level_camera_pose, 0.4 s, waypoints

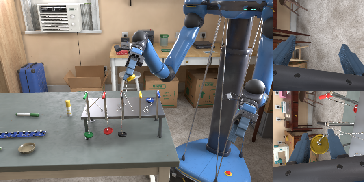R -38 319 895, -24 56 -79, -28 74 61, 39. L 378 498 703, -48 64 -59, 12 72 68, 94. Camera 636, 0 40 92, 100 0 0
R491580474476556421472574561039 L595625426452564441512572568094

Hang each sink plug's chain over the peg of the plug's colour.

R493581457503553415498585553036 L594625426
